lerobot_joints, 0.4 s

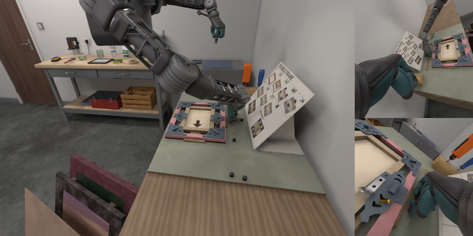R joints 47 14 -83 58 92 -43 -65, 483 25 848, 0 0 -100, -3 100 0, 5, tips 18 32 106, 18 60 108, 6 44 65, -10 42 58. L joints 67 105 -76 122 118 -52 -49, 380 401 1193, 0 0 -100, -58 82 0, 0, tips 21 -44 80, 17 -48 125, 6 -44 75, -10 -40 66. Torso joints 547. Base. Camera 402 -859 1392, -20 83 -52, 98 20 -5
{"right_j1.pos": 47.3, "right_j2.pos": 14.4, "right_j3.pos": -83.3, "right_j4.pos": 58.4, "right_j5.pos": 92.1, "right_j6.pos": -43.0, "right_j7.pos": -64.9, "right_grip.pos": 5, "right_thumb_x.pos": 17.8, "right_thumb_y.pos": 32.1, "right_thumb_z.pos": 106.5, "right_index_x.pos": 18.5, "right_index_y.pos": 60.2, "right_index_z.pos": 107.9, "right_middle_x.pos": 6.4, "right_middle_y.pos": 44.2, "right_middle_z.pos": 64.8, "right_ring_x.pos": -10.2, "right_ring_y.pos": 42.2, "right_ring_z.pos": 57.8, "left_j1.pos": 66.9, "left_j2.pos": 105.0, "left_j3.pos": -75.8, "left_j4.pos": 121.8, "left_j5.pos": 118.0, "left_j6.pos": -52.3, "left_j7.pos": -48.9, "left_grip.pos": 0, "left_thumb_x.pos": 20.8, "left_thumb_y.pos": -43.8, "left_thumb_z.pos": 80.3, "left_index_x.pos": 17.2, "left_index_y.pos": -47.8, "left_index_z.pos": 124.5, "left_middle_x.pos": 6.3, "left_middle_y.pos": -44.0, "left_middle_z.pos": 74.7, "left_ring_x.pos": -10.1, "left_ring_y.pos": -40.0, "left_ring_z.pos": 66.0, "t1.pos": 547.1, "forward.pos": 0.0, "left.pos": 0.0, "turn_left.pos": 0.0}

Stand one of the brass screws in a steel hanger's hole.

{"right_j1.pos": 48.1, "right_j2.pos": 15.7, "right_j3.pos": -83.6, "right_j4.pos": 61.4, "right_j5.pos": 91.0, "right_j6.pos": -43.4, "right_j7.pos": -62.3, "right_grip.pos": 0, "right_thumb_x.pos": 18.1, "right_thumb_y.pos": 33.9, "right_thumb_z.pos": 104.8, "right_index_x.pos": 18.6, "right_index_y.pos": 56.7, "right_index_z.pos": 106.2, "right_middle_x.pos": 6.4, "right_middle_y.pos": 44.3, "right_middle_z.pos": 64.8, "right_ring_x.pos": -10.2, "right_ring_y.pos": 42.2, "right_ring_z.pos": 57.7, "left_j1.pos": 66.9, "left_j2.pos": 105.0, "left_j3.pos": -75.8, "left_j4.pos": 121.8, "left_j5.pos": 118.0, "left_j6.pos": -52.4, "left_j7.pos": -48.9, "left_grip.pos": 0, "left_thumb_x.pos": 20.7, "left_thumb_y.pos": -44.6, "left_thumb_z.pos": 80.1, "left_index_x.pos": 17.1, "left_index_y.pos": -47.2, "left_index_z.pos": 124.5, "left_middle_x.pos": 6.5, "left_middle_y.pos": -43.6, "left_middle_z.pos": 75.2, "left_ring_x.pos": -9.6, "left_ring_y.pos": -39.6, "left_ring_z.pos": 66.6, "t1.pos": 547.1, "forward.pos": 0.0, "left.pos": -0.1, "turn_left.pos": 0.0}
